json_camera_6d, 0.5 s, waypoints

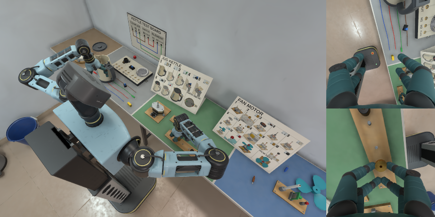R 95 188 1048, -2 55 83, -82 46 -33, 19, tips 19 -17 130, 19 18 131, -19 7 127, -19 -5 127. L -415 -208 1029, 6 54 84, 83 -49 26, 72, tips 19 44 131, 19 -44 131, -19 -44 131, -19 44 131. Base. Camera 1020, 2 -56 -83
{"right": {"position": [0.095, 0.188, 1.048], "rotation": [0.565, 0.694, -0.445, -0.824, 0.460, -0.330], "gripper": 0.019, "thumb": [0.019, -0.017, 0.130], "index": [0.019, 0.018, 0.131], "middle": [-0.019, 0.007, 0.127], "ring": [-0.019, -0.005, 0.127]}, "left": {"position": [-0.415, -0.208, 1.029], "rotation": [-0.554, -0.679, 0.481, 0.830, -0.495, 0.257], "gripper": 0.072, "thumb": [0.019, 0.044, 0.131], "index": [0.019, -0.044, 0.131], "middle": [-0.019, -0.044, 0.131], "ring": [-0.019, 0.044, 0.131]}, "base": [0.000, 0.000, 0.000]}

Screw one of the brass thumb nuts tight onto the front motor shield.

{"right": {"position": [0.010, 0.032, 1.030], "rotation": [0.890, 0.390, -0.235, -0.455, 0.736, -0.502], "gripper": 0.004, "thumb": [0.019, -0.006, 0.127], "index": [0.019, 0.002, 0.124], "middle": [-0.019, 0.002, 0.125], "ring": [-0.019, -0.001, 0.125]}, "left": {"position": [-0.416, -0.208, 1.030], "rotation": [-0.554, -0.680, 0.481, 0.830, -0.495, 0.257], "gripper": 0.072, "thumb": [0.019, 0.044, 0.131], "index": [0.019, -0.045, 0.131], "middle": [-0.019, -0.045, 0.131], "ring": [-0.019, 0.045, 0.131]}, "base": [0.000, 0.000, 0.000]}
